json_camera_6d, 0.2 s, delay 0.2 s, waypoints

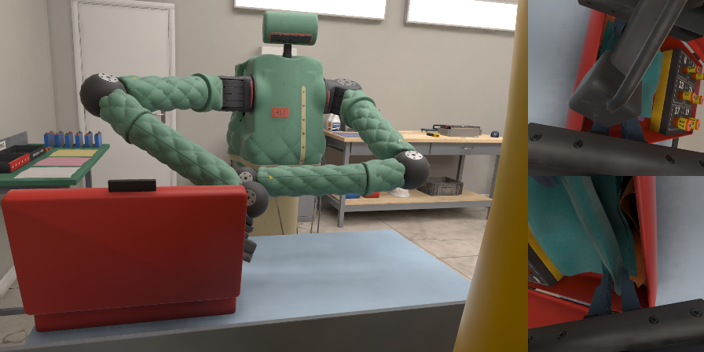R -118 244 915, -42 90 -11, 86 43 29, 13. L -139 196 1029, -41 85 -33, -81 -51 -30, 14. Base. Camera 504, 4 -97 -22
{"right": {"position": [-0.118, 0.244, 0.915], "rotation": [-0.309, -0.022, 0.951, 0.856, 0.430, 0.288], "gripper": 0.013}, "left": {"position": [-0.139, 0.196, 1.029], "rotation": [0.425, -0.145, -0.893, -0.807, -0.507, -0.302], "gripper": 0.014}, "base": [0.000, 0.000, 0.000]}

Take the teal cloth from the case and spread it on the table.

{"right": {"position": [-0.113, 0.230, 0.916], "rotation": [-0.312, -0.026, 0.950, 0.852, 0.436, 0.292], "gripper": 0.013}, "left": {"position": [-0.133, 0.183, 1.033], "rotation": [0.424, -0.140, -0.895, -0.809, -0.502, -0.305], "gripper": 0.014}, "base": [0.000, 0.000, -0.001]}
